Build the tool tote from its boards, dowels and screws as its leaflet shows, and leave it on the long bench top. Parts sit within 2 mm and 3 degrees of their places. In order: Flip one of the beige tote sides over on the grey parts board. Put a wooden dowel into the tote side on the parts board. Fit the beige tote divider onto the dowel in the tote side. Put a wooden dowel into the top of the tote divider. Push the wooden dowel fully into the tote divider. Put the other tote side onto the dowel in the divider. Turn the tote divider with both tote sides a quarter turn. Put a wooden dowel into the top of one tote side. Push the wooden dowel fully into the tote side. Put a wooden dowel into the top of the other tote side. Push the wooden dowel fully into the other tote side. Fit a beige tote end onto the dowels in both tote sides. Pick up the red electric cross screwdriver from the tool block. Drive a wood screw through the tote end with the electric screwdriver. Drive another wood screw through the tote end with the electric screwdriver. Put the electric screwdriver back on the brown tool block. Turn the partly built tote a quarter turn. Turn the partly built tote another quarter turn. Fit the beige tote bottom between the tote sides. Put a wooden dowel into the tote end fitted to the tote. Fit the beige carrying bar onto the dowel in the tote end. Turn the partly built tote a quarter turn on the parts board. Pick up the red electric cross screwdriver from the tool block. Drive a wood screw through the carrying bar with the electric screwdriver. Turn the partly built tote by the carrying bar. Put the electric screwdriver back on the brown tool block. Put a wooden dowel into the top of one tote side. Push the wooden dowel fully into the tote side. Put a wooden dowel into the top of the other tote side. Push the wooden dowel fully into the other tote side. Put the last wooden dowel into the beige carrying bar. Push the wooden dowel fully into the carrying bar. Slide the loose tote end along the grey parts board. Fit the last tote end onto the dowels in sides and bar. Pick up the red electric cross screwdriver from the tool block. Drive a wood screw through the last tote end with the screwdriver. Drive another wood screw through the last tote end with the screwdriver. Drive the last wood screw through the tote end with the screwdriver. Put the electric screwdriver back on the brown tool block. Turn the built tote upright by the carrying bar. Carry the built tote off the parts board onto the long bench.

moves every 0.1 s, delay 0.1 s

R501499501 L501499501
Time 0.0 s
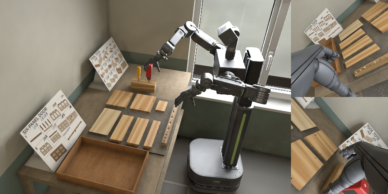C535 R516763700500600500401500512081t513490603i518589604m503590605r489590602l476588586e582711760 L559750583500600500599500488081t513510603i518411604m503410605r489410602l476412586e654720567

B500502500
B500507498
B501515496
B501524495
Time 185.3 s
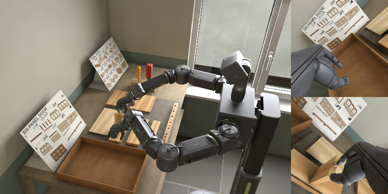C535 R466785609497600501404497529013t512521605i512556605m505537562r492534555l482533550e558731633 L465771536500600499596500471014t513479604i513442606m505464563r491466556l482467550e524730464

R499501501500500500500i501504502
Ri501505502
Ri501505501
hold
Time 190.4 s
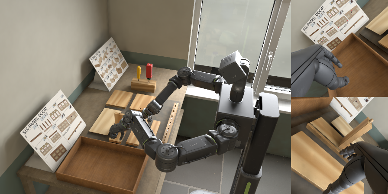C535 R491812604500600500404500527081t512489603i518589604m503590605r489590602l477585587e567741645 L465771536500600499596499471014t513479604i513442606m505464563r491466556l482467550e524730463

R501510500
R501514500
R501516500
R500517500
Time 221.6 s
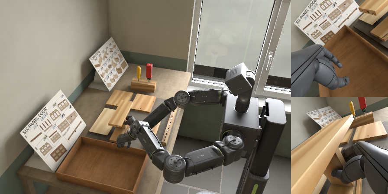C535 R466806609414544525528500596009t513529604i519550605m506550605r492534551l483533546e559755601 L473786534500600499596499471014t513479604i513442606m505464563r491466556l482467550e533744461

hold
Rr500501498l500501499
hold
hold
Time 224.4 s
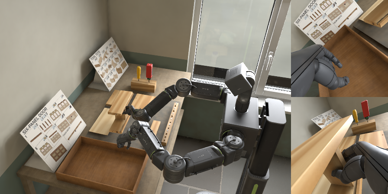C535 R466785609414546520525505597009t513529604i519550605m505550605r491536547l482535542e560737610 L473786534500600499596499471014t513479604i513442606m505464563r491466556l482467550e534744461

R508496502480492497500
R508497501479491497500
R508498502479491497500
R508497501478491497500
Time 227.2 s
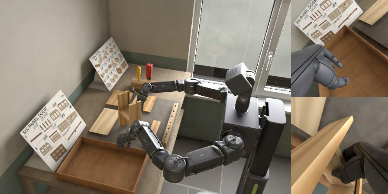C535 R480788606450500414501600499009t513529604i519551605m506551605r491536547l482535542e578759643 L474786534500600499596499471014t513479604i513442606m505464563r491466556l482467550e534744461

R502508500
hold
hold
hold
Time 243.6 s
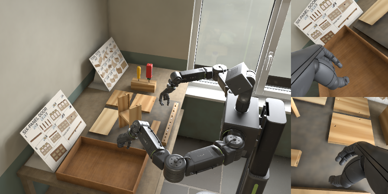C535 R538803654508587451426538555034t513516605i520563605m506562605r491534556l482533550e627749669 L474786534500600499596499471014t513479604i513442606m505464563r491466556l482467550e533744461

hold
R501495499e498496500 L501495499e499497501
R501489499e498489500 L501489499e499490501
R501480499e498482500 L501480499e499483501
R501472499e498478500 L501473499e499477502
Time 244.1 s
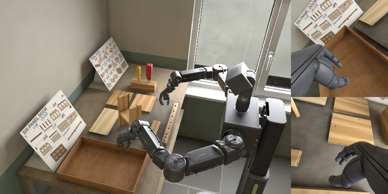C535 R538801653508587451426539556034t513516605i520563605m506562605r491534556l482533550e627748669 L474784534500600499596499471014t513479604i513442606m505464563r491466556l482467550e533743461

R501473499e498478500 L501473499e499478502
R501477500e498481500 L501477499e499480501
R501480500e498482500 L501480499e499482501
R500482499e498482499 L501482499e499482501
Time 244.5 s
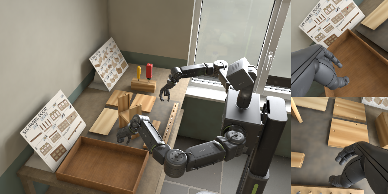C535 R538793653508587451426538556034t513516605i520563605m506562605r491534556l482533550e627740669 L474776534500600499596499471014t513479604i513442606m505464563r491466556l482467550e533735461

R501477499e498478500 L501478499e499478501
R501477499e498478500 L501477499e499477501
R501477499e498479500 L501477499e499478501
R501479499e498480500 L501479499e499480501
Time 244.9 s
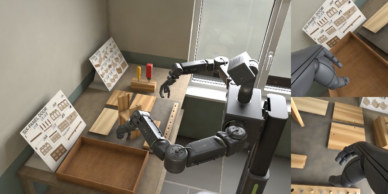C535 R538787654508587451426539556034t513516605i520563605m506562605r491534556l482533550e627733669 L474770534500600499596499471014t513479604i513442606m505464563r491466556l482467550e533728461

R500479499e498480500 L501480499e499480501
R501480499e498480500 L501480499e499481501
R501480499e498481500 L501480499e499481501
R501480499e498481500 L501480499e499482501
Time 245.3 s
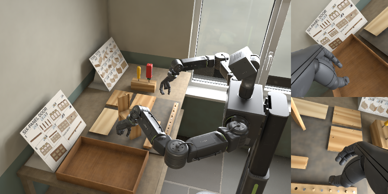C535 R538780654508587451426539556034t513516605i520563605m506562605r491534556l482533550e627726669 L474763534500600499596499471014t513479604i513442606m505464563r491466556l482467550e533721461

R501482499e497482499 L501483499e499482501
R501488499e498484500 L501489499e499486501
hold
hold
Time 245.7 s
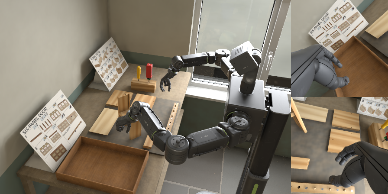C535 R538773653508587451426539556034t513516605i520563605m506562605r491534556l482533550e627720669 L474756534500600499596500471014t513479604i513442606m505464563r491466556l482467550e533715461

hold
hold
hold
B500506500
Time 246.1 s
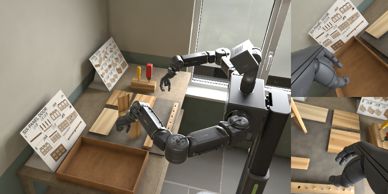C535 R538773653508587451426539556034t513516605i520563605m506562605r491534556l482533550e627719669 L474756534500600499596499471014t513479604i513442606m505464563r491466556l482467550e533714461

B500520500
B500536500
B500549500
B500556500
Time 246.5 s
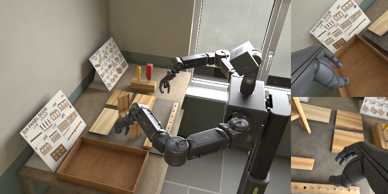C535 R535773646508586450426539555034t513516605i520563605m506562605r491534556l482533550e625719662 L471755526500600499596499471014t513479604i513442606m505464563r491466556l482467550e532714453

B500559500
B500554500
B500544500
B500529500
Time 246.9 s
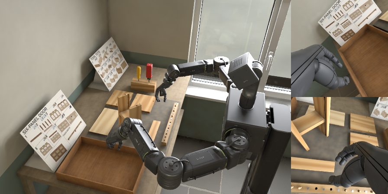C535 R528772621508587451426538556034t513516605i520563605m506562605r491534556l482533550e619719640 L464756501500600500596499471014t513479604i513442606m505464563r491466556l482467550e525714432

hold
hold
hold
hold
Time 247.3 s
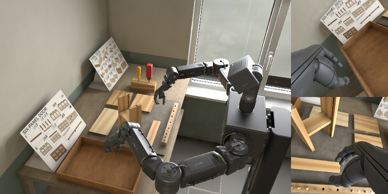C535 R526773617508587451426538556034t513516605i520563605m506562605r491534556l482533550e617719633 L462756497500600500596499471014t513479604i513442606m505464563r491466556l482467550e522714425

hold
hold
hold
L501499500
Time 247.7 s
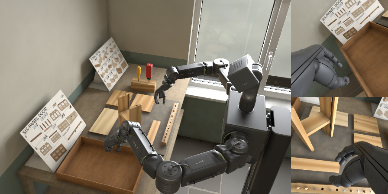C535 R527773617508587451426538556034t513516605i520563605m506562605r491534556l482533550e616719633 L463756498500600499596499471014t513479604i513442606m505464563r491466556l482467550e523714425

hold
hold
hold
hold
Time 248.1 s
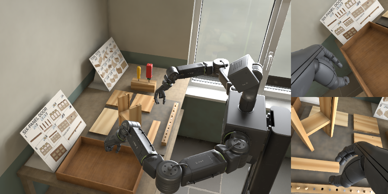C535 R527773618508587451426539556034t513516605i520563605m506562605r491534556l482533550e616719633 L463756498500600499596499471014t513479604i513442606m505464563r491466556l482467550e523714425

hold
hold
hold
hold
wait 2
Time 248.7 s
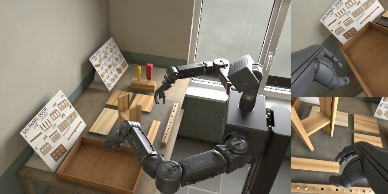C535 R527773618508587451426539556034t513516605i520563605m506562605r491534556l482533550e616719633 L463756498500600499596499471014t513479604i513442606m505464563r491466556l482467550e523714425

Rt500495501i499506502m499494496
Rt500486501i496515502m499482485
Rt500479499i494522499m499475468
Rt500479498i494519497m500483468
Ri496511497m501493477
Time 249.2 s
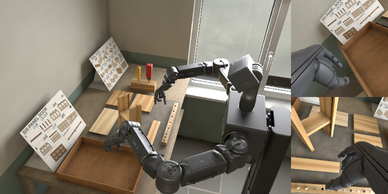C535 R527773618508587451426539556049t513499605i516582606m504539581r491534556l482533550e616719633 L463756498500600499596499471014t513479604i513442606m505464563r491466556l482467550e523714425

Rm501500489
Rm500500494
hold
R502500500t500508501i500496501
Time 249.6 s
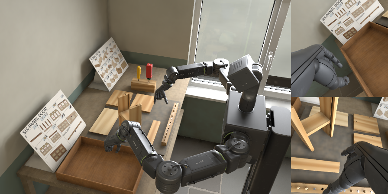C535 R527773618508587451426539556061t513490603i513589604m505537564r491534556l482533550e616719633 L463756498500600499596499471014t513479604i513442606m505464563r491466556l482467550e523714425

R504503501502498501500t500514501i500490501
R509508504505496502500t500515501i500489501
R514514508509493504500t500512500i500488500
R520519511512490505500t500512500i500487500
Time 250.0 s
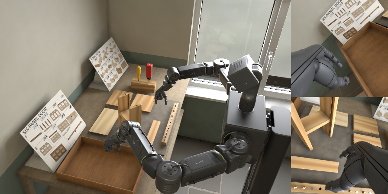C535 R528775619508588454424536555041t513504605i513578605m505537563r491534556l482533550e618719633 L463756498500600499596499471014t513479604i513442606m505464563r491466556l482467550e523714425

R524524515514488506500t500513500i500488500
R526527516515487506500t500512500i500488500
R527529516516486506500t500509500i500488500
R527528516517486506500t500500499i500497500
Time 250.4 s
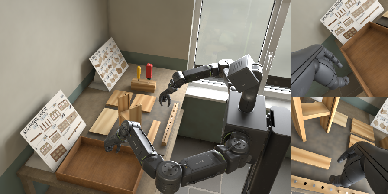C535 R535782624508594468416524549021t513517605i513564605m505537563r491534556l482533550e625720634 L463756498500600499596499471014t513479604i513442606m505464563r491466556l482467550e523714425

R527528517517486507500t501517495i502481495m500500498r500500498l500500499
R526529516516487507500t500502500i500497500m501500500r500499500l500500501
R524530514514488506500t500500501i499500501r500500501l500500501
R520530511511490504500t502513496i502487495m500500499r500500499l500500499
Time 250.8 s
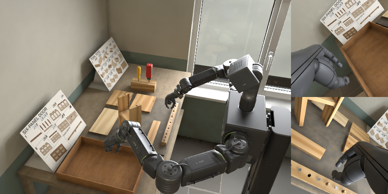C535 R545794631503600491407506536005t513527603i514552604m505537562r492533555l482533550e634720633 L463756498500600499596499471014t513479604i513442606m505464563r491466556l482467550e523714425

R514529507508493503500t500498501i499502501m499500500r500501500l501500500
R508526504505496502500i499505501
R504520501m500500501r500500501
R502513500
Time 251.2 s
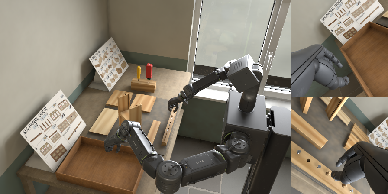C535 R549804634500600500404500529007t513525604i513553605m505537562r492534555l482533550e636721633 L463756498500600499596499471014t513479604i513442606m505464563r491466556l482467550e522714425

R501506499
hold
hold
hold
hold
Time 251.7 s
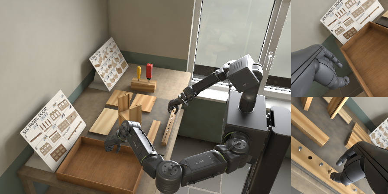C535 R549806634500600500404500529010t513523605i513555605m505537563r492534556l483533550e635722633 L463756498500600499596499471014t513479604i513442606m505464563r491466556l482467550e522714425

hold
R500499499
hold
hold
R500499499
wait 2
R501500499
R501502500
R501506500
R501509500
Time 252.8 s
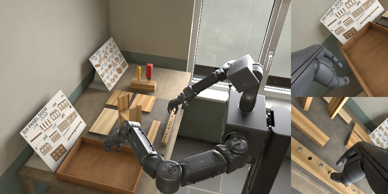C535 R549806634500600500404500529010t513523605i513555605m505537563r492534556l483533550e635722633 L463756498500600499596499471014t513479604i513442606m505464563r491466556l482467550e522714425

R501511500
R501511500
R501509500
R501506500
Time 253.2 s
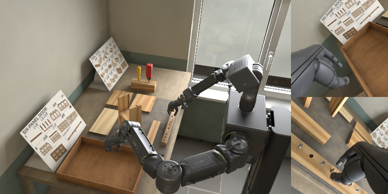C535 R549810635500600500404500529010t513523605i513555605m505537563r492534556l483533550e633723633 L463756498500600499596499471014t513479604i513442606m505464563r491466556l482467550e522714425

hold
hold
hold
Rt500504500i500498500
Rt500506500i500496500
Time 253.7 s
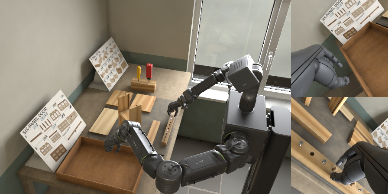C535 R549812635500600500404500529010t513523605i513555605m505537563r492534556l483533550e632724633 L463756498500600499596499471014t513479604i513442606m505464563r491466556l482467550e523714425

Rt500506500i500496500
Rt500506500i500495500
Rt500505500i501495500
Rt500506500i501495500
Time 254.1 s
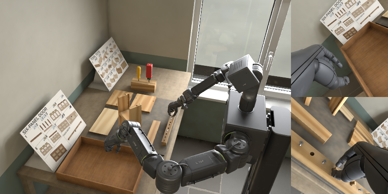C535 R549812635500600500404500529002t513529605i513551605m505537563r492534556l483533550e632724633 L463756498500600499596499471014t513479604i513442606m505464563r491466556l482467550e523714425

Rt500502499i500498499
Rt501506498i501494498m500500499r500500499l500500499
Rt501508497i501492497m500500497r500500497l500500498
Rt501509497
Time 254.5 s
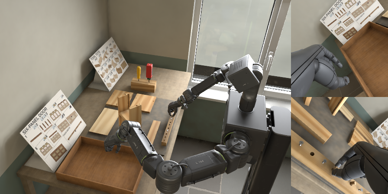C535 R549812635500600500404500529000t513531605i513548605m505537562r492534555l482533550e632724633 L463756498500600499596499471014t513479604i513442606m505464563r491466556l482467550e522714425

Rm500500497l500500498
Rm500500497r500500498l500500498
Rr500500498
Rm500500497r500500498l501500498
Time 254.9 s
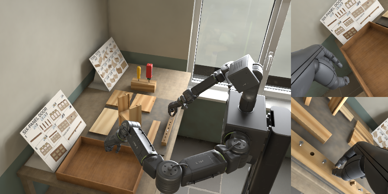C535 R549812635500600500404500529000t513532605i513548605m505537558r492534552l482533547e632724633 L463756498500600499596499471014t513479604i513442606m505464563r491466556l482467550e522714425

hold
R501495499m500500498r500501498l500501498
R501490499
R501480499
R500472498
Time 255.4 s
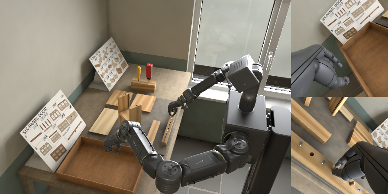C535 R549811635500600500404500529000t513532605i513548605m505537555r492534550l482534545e633723633 L463756498500600499596499471014t513479604i513442606m505464563r491466556l482467550e522714425

R498460498m500500499r500501499l500501499
R497452498
R495443498
R493438497
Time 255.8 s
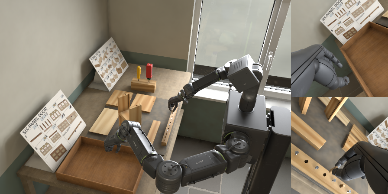C535 R548799635500600500404500529000t513532605i513548605m505537555r492535549l482535544e637720632 L463756498500600499596499471014t513479604i513442606m505464563r491466556l482467550e523714425

R491434497
R490432497
R490432497
R491431496
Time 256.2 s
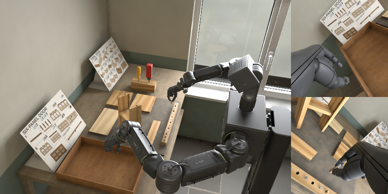C535 R545777634500600501404500529000t513532605i513548605m505537555r492535548l482535544e641716632 L463756498500600499596499471014t513479604i513442606m505464563r491466556l482467550e522714425

R491432497
R490433497
R484439496
R476448494
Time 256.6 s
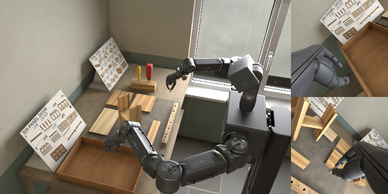C535 R542754633500600500404500529000t513532605i513548605m505537555r492535548l482535544e640714632 L463756498500600499596499471014t513479604i513442606m505464563r491466556l482467550e522714425

R463463492
R452477490
R442489489
R437495488
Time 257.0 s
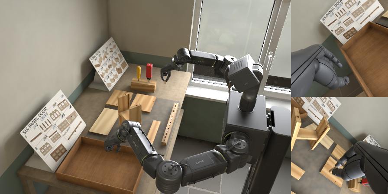C535 R531739632500600500404500529000t513532605i513548605m505537555r492535548l482535544e625714634 L463756498500600499596500471014t513479604i513442606m505464563r491466556l482467550e522714425

R434499487
R433500486
R433500486
R433501487e438482473 Le498500501
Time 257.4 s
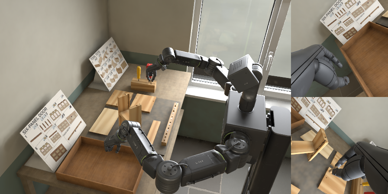C535 R511738628501600500404501529000t513532605i513548605m505537555r492535548l482535544e602715631 L463756498500600499596499471014t513479604i513442606m505464563r491466556l482467550e523714425

R434504488
R436507489
R444515490
R453522491
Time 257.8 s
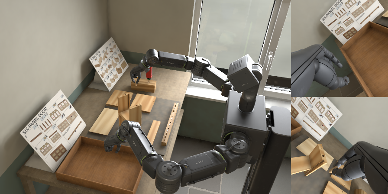C535 R488739624501600499404501528000t513532605i513548605m505537555r492535548l482535544e581710621 L463756498500600499596499471014t513479604i513442606m505464563r491466556l482467550e523714425

R468527494
R481527497
R492522500
R498515501
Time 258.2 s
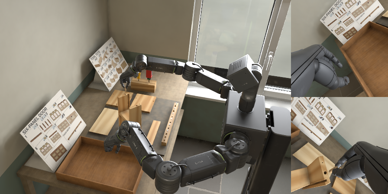C535 R471747621501600500404501529000t513532605i513548605m505537555r492535548l482535544e569713611 L462756498500600499596499471014t513479604i513442606m505464563r491466556l482467550e523714425

R501508500
hold
hold
hold
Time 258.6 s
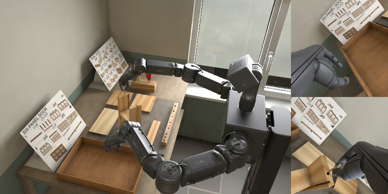C535 R470751621500600500404500529000t513532605i513548605m505537555r492535548l482535544e568715610 L463756498500600499596499471014t513479604i513442606m505464563r491466556l482467550e523714425

hold
hold
hold
R503499500
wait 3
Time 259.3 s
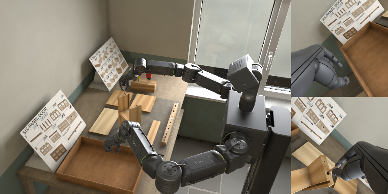C535 R471751622500600500404500529000t513532605i513548605m505537555r492535548l482535544e568715611 L463756498500600499596499471014t513479604i513442606m505464563r491466556l482467550e523714425

R502501499500500502500
R503502499501500503500
R505504500501500505500
R506505500501500507500
R505505500500500506500
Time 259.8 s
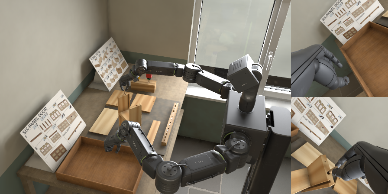C535 R471752622497600501404497529000t513532605i513548605m505537555r492535548l482535544e570715612 L463756498500600499596499471014t513479604i513442606m505464563r491466556l482467550e523714425

R504505499500500505500
R502503499
R501503499
hold
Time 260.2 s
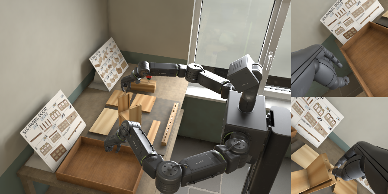C535 R472754622491600501405491529000t513532605i513548605m505537555r492535548l482535544e574717616 L463756498500600499596499471014t513479604i513442606m505464563r491466556l482467550e523714425

hold
hold
hold
hold
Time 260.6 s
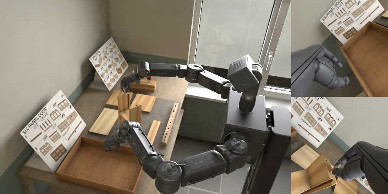C535 R472754622491600501405491529000t513532605i513548605m505537555r492535548l482535544e574718616 L463756498500600499596499471014t513479604i513442606m505464563r491466556l482467550e523714425

hold
hold
hold
hold
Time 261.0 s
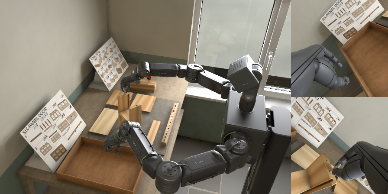C535 R472754622491600501405491529000t513532605i513548605m505537555r492535548l482535544e574718615 L463756498500600499596499471014t513479604i513442606m505464563r491466556l482467550e523714425

hold
R502501499
hold
hold
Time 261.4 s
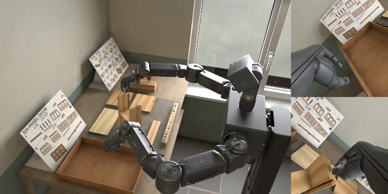C535 R472754622491600501405491529000t513533605i513548605m505537555r492535548l482535544e574718615 L463756498500600499596499471014t513479604i513442606m505464563r491466556l482467550e523714425

R501501500
Rt500505498i501494498
R501501499t500502499i500498499
Rt500499500i500501500
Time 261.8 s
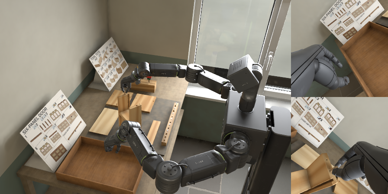C535 R472755622491600501405491529000t513533604i513548605m505537555r492535548l482535544e574718615 L463756498500600499596499471014t513479604i513442606m505464563r491466556l482467550e523714425

Rt500499500i500501500
Rt500498500i500502500
Rt500498500i499502500
Rt500493500i499506500m500500501r500500501l500500501
